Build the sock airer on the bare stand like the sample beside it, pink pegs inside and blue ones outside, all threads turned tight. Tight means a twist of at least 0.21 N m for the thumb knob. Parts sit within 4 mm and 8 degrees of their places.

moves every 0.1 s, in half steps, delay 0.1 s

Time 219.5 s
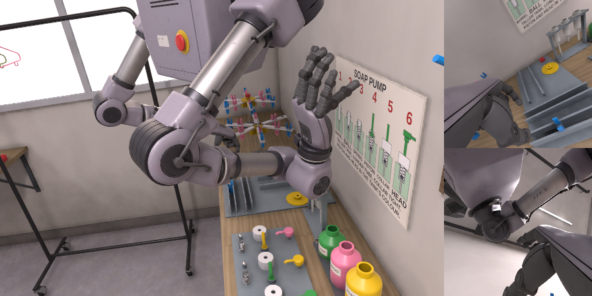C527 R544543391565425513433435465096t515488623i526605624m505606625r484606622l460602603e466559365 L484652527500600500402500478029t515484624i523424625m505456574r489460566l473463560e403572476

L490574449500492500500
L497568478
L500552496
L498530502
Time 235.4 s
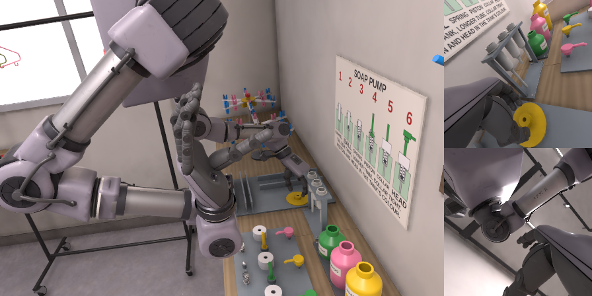C527 R495543352565425487424435493096t515488623i526605624m505606625r484606622l460602603e414559358 L545680497500600500426500568037t515479624i523427625m505427625r489460565l473463559e464595486

L500500502r500500501l500500501
hold
Lt500501500
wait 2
L498512500
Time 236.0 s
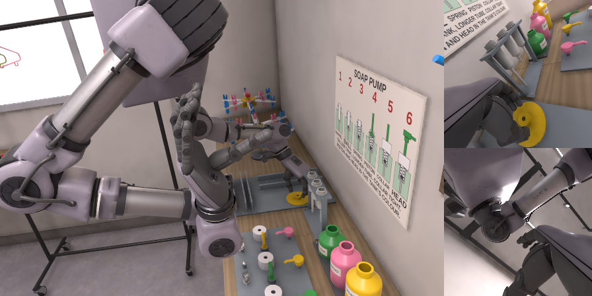C527 R495543352565425487424435493096t515488623i526605624m505606625r484606622l460602603e414559358 L545680498500600500426500568040t515481624i523426625m505426625r489460566l473462560e465595487

L498522500
L500522500
L502512500
hold
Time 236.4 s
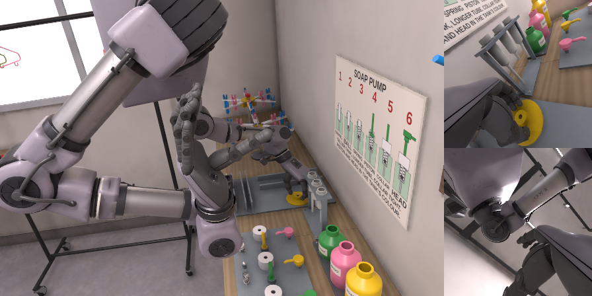C527 R495543352565425487424435493096t515488623i526605624m505606625r484606622l460602603e414559358 L545684498500600500426500568040t515481624i523426625m505426625r489460566l473462560e467594487

hold
L498504500t500498500i500502500m500501500
L498506500t500494500i500505500m500505500
L500504500t500491500i499508500m500508500
